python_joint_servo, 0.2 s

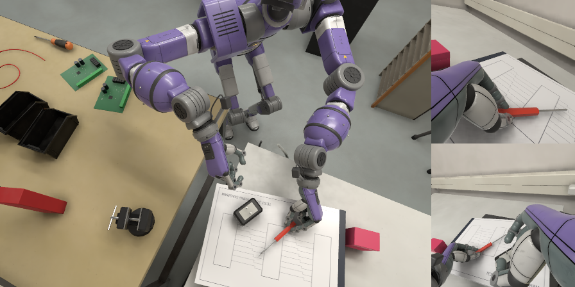R joints 5 99 51 113 86 -49 81, 578 -300 203, 35 62 -70, 87 -49 0, 16, tips 17 25 106, 17 69 107, 6 44 74, -10 40 66. L joints 119 -7 -84 49 37 -44 112, 748 -198 35, 28 -68 -68, -93 -38 -1, 1, tips 14 -34 124, 16 -56 126, 6 -44 63, -10 -42 56. Torso joints 224. Camera 726 -427 824, -37 13 -92, 35 94 -1
right.servo_j([0.082, 1.733, 0.890, 1.969, 1.493, -0.862, 1.420])
right.gripper.move(0.016)
right.move_thumb(0.017, 0.025, 0.106)
right.move_index(0.017, 0.069, 0.107)
right.move_middle(0.006, 0.044, 0.074)
right.move_ring(-0.010, 0.040, 0.066)
left.servo_j([2.078, -0.125, -1.467, 0.848, 0.645, -0.777, 1.961])
left.gripper.move(0.001)
left.move_thumb(0.014, -0.034, 0.124)
left.move_index(0.016, -0.056, 0.126)
left.move_middle(0.006, -0.044, 0.063)
left.move_ring(-0.010, -0.042, 0.056)
torso.move(0.224)

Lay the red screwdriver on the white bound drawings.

right.move_thumb(0.016, 0.024, 0.107)
left.servo_j([2.067, -0.128, -1.468, 0.840, 0.633, -0.768, 1.965])
left.gripper.move(0.000)
left.move_thumb(0.017, -0.048, 0.120)
left.move_index(0.018, -0.042, 0.120)
left.move_middle(0.006, -0.045, 0.062)
left.move_ring(-0.010, -0.043, 0.055)
